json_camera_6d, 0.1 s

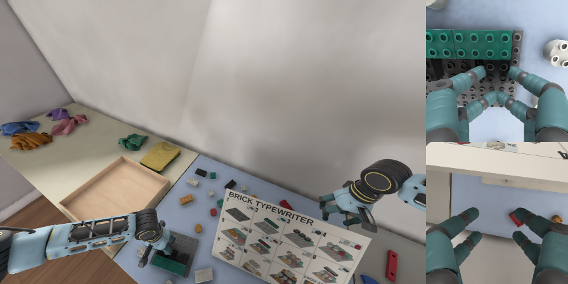R 410 244 502, 0 74 67, -97 -16 19, 45, tips 19 -31 131, 19 30 131, -19 30 131, -19 -30 131. L -199 416 601, 2 75 66, -96 -16 21, 25, tips 19 20 130, 19 -21 130, -19 -5 126, -19 5 126. Base. Camera 738, 0 -74 -67
{"right": {"position": [0.410, 0.244, 0.502], "rotation": [-0.247, 0.652, -0.717, -0.969, -0.163, 0.186], "gripper": 0.045, "thumb": [0.019, -0.031, 0.131], "index": [0.019, 0.030, 0.131], "middle": [-0.019, 0.030, 0.131], "ring": [-0.019, -0.030, 0.131]}, "left": {"position": [-0.199, 0.416, 0.601], "rotation": [-0.263, 0.641, -0.721, -0.965, -0.158, 0.211], "gripper": 0.025, "thumb": [0.019, 0.020, 0.130], "index": [0.019, -0.021, 0.130], "middle": [-0.019, -0.005, 0.126], "ring": [-0.019, 0.005, 0.126]}, "base": [0.000, 0.000, 0.000]}

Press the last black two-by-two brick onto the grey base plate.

{"right": {"position": [0.410, 0.244, 0.502], "rotation": [-0.247, 0.653, -0.716, -0.969, -0.162, 0.186], "gripper": 0.045, "thumb": [0.019, -0.031, 0.131], "index": [0.019, 0.030, 0.131], "middle": [-0.019, 0.031, 0.131], "ring": [-0.019, -0.030, 0.131]}, "left": {"position": [-0.201, 0.413, 0.600], "rotation": [-0.263, 0.647, -0.716, -0.963, -0.134, 0.233], "gripper": 0.028, "thumb": [0.019, 0.023, 0.130], "index": [0.019, -0.024, 0.130], "middle": [-0.019, -0.008, 0.126], "ring": [-0.019, 0.008, 0.126]}, "base": [0.000, 0.000, 0.000]}
